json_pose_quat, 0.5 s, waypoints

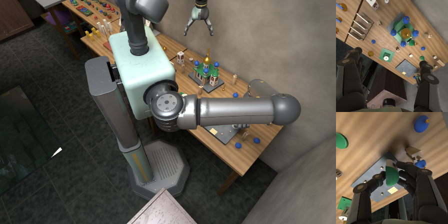R 512 -175 899, 0 0 -100, -25 -97 0, 24, tips 0 -20 145, 23 18 146, 0 22 147, -23 18 146. L 455 299 1221, 0 0 -100, 84 -54 0, 126, tips 0 76 145, 23 -74 147, 0 -74 147, -23 -74 147. Base. Camera -33 -574 1865, 16 54 -82, 93 -36 -5
{"right": {"position": [0.512, -0.175, 0.899], "rotation": [0.001, -0.992, 0.126, 0.001], "gripper": 0.024, "thumb": [0.000, -0.020, 0.145], "index": [0.023, 0.018, 0.146], "middle": [0.000, 0.022, 0.147], "ring": [-0.023, 0.018, 0.146]}, "left": {"position": [0.455, 0.299, 1.221], "rotation": [0.002, -0.879, -0.477, 0.001], "gripper": 0.126, "thumb": [0.000, 0.076, 0.145], "index": [0.023, -0.074, 0.147], "middle": [0.000, -0.074, 0.147], "ring": [-0.023, -0.074, 0.147]}, "base": [0.000, 0.000, 0.000]}

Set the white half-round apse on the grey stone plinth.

{"right": {"position": [0.470, -0.178, 0.885], "rotation": [0.000, -0.983, -0.181, 0.003], "gripper": 0.009, "thumb": [0.000, -0.018, 0.144], "middle": [0.000, 0.017, 0.145], "ring": [-0.023, 0.017, 0.146]}, "left": {"position": [0.454, 0.299, 1.222]}, "base": [-0.001, 0.000, 0.000]}
